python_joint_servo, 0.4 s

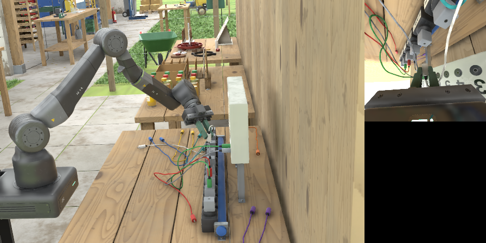R joints -35 58 72 -57 70 -57, 676 178 188, 40 -68 -61, 84 53 -4, 15. Torso joints 503. Base. Camera 742 -1509 794, -9 95 -31, 100 7 -7
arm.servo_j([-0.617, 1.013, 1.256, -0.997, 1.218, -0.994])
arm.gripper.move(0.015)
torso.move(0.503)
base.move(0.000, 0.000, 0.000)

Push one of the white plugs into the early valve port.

arm.servo_j([-0.614, 1.079, 1.261, -1.058, 1.213, -0.862])
arm.gripper.move(0.000)
